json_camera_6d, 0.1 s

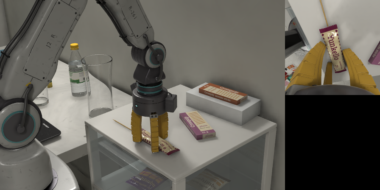R 24 123 1117, 4 91 42, 77 -29 57, 55. Camera 588, -4 -91 -42
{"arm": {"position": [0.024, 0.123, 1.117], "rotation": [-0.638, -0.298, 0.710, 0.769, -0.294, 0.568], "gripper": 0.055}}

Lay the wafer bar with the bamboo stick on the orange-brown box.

{"arm": {"position": [0.024, 0.109, 1.111], "rotation": [-0.638, -0.297, 0.710, 0.769, -0.294, 0.568], "gripper": 0.052}}
